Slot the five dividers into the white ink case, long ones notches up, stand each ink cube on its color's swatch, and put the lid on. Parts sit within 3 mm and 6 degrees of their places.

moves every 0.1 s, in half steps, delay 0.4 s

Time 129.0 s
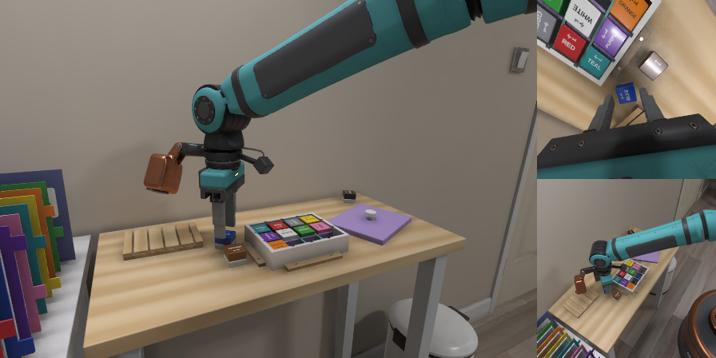C516 R478567387500600500477500403045

hold
hold
R502496499500500500479
hold
hold
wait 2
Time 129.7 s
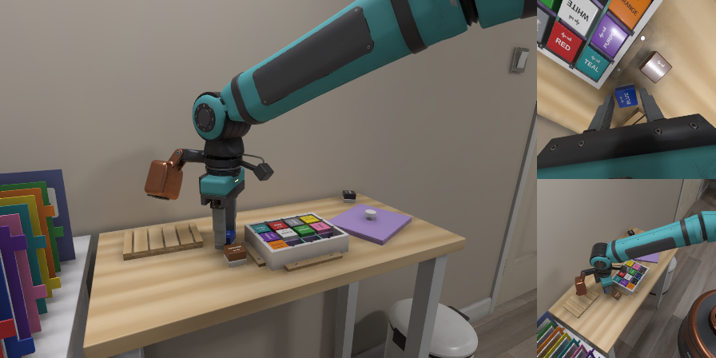C516 R478569388500600500477500403034

hold
R504474500
R509448499500502500500
R531418497500514500500
R561408493500530500500
R594416489500552500500
R615436486500570500500
R627462486500584500500
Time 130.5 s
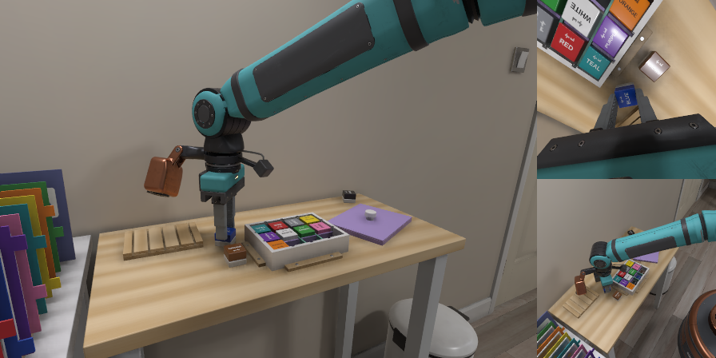C516 R479564388500600500477500403032

R629480484500588500500
R629498484500584500500
R624510485500576500500
R602524487500554500500
R575532492500532500500
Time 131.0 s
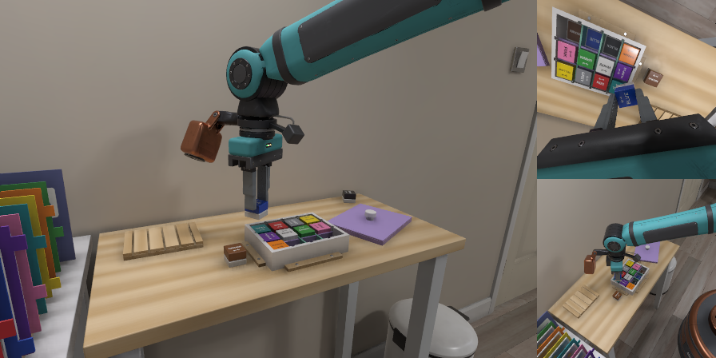C516 R499551385500600500438500422032

R541534494501514497500
R520532497
R506522499
R502516499
hold
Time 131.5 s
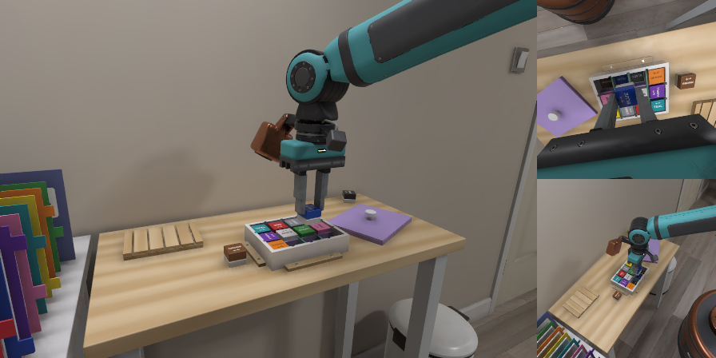C516 R521554382499600500411499455032

hold
hold
hold
R502510499
R502522499
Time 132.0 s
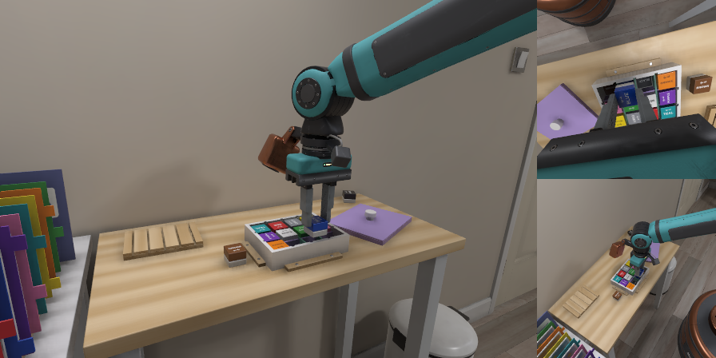C516 R522559382500600500410500457032

R502534499
R502536499
R502534499
R502528499
R502516499501500502500
hold
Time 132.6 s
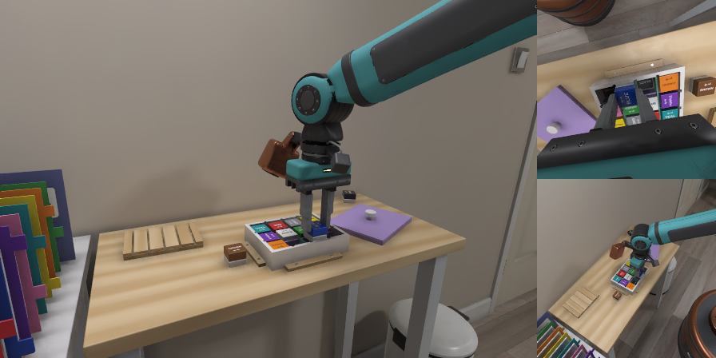C516 R522563382500600500410500457032

hold
hold
hold
R502498499500500500513
hold
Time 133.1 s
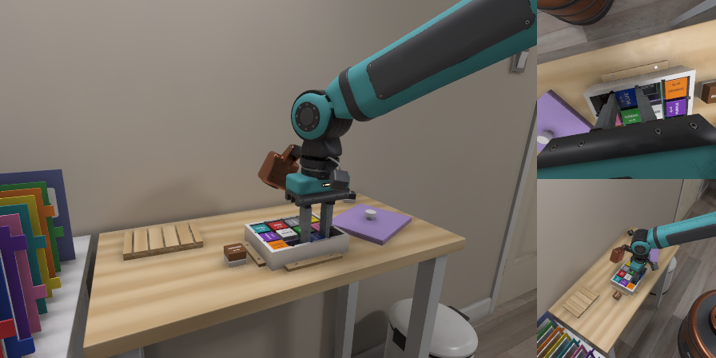C516 R522568382500600501410500457032

hold
hold
hold
hold
R504476507500504500500
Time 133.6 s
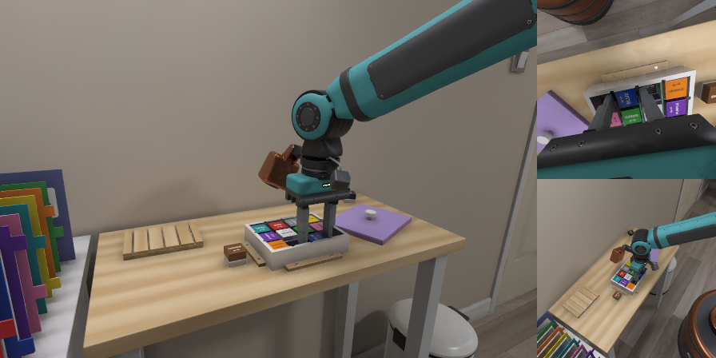C516 R522568382500600501410500457045

R510454517500510500500
R526442550500534500500
R543448582500560500500
R554464603498582501500
R556476607500592500500
R553484599500596500500
R550490594502596499500
R546494591502596499500
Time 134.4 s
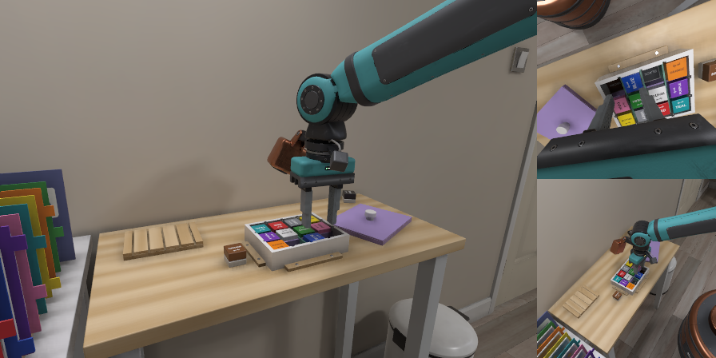C516 R525560389500600500404500471045

R548496590501596497500
R546498591499596498500
R548498590500596500500
R546500591500596500500
R548502595502596499500
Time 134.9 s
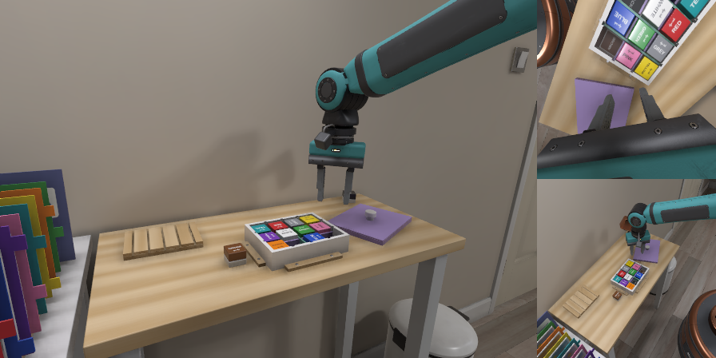C516 R537557412499600500411499545045

R553506601501594497500
R556510607501590497500
R553516601500576500500
R545520589500556500500
R532524560500532500500
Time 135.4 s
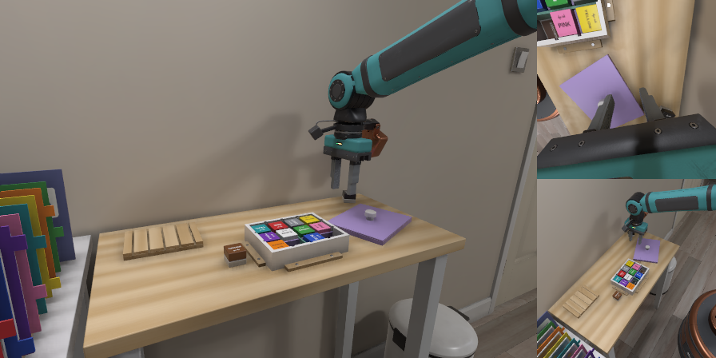C516 R547557431499600500461500592045

R519524535502514499500
R508520514
R502514503
hold
hold
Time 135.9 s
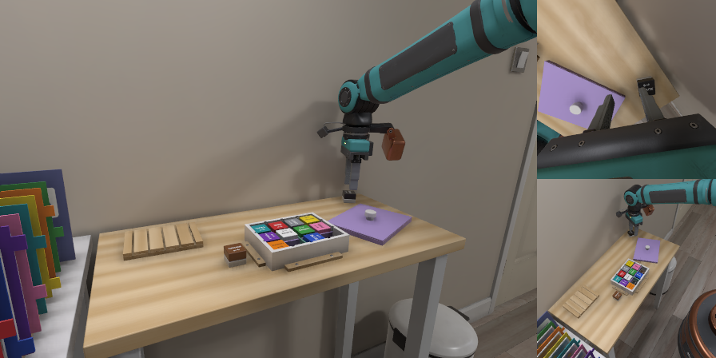C516 R556562450499600499506501600045

hold
R501498497
hold
hold
hold
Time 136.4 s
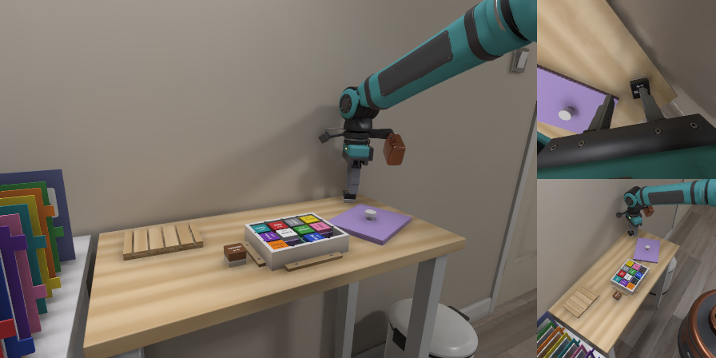C516 R557564451500600500506500600045

hold
R498498497
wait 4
R499496498500500500540
R499496498500500500540
R499498498500500500540
R501498497500500500524
hold
